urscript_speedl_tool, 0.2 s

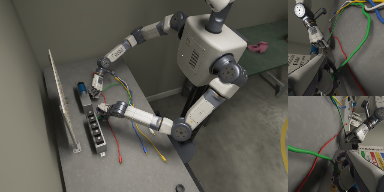R -256 989 820, -65 71 -26, 39 2 -92, 2, tips 19 34 106, 23 57 108, 7 45 62, -10 43 55, -22 42 51. L -167 991 650, -46 86 -21, 41 0 -91, 0, tips 18 -36 105, 19 -52 107, 7 -45 63, -10 -42 56, -22 -42 51. Base. Camera 1026, 7 76 64, 100 -9 0

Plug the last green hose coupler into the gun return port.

speedl(in_tool([0.000, -0.001, 0.000, -0.15, 0.01, 0.14]), a=5) # right
rq_move(254) # right
set_thumb([0.005, 0.016, -0.009]) # right
set_index([0.003, -0.016, -0.013]) # right
set_middle([0.000, 0.000, 0.000]) # right
set_ring([0.000, 0.000, 0.000]) # right
set_little([0.000, 0.000, 0.000]) # right
speedl(in_tool([0.000, 0.000, 0.000, 0.00, 0.00, 0.00]), a=5) # left
rq_move(254) # left
set_thumb([0.000, 0.000, 0.000]) # left
set_index([0.000, 0.000, 0.000]) # left
set_middle([0.000, 0.000, 0.000]) # left
set_ring([0.000, 0.000, 0.000]) # left
set_little([0.000, 0.000, 0.000]) # left
set_base([0.000, 0.000, 0.00])
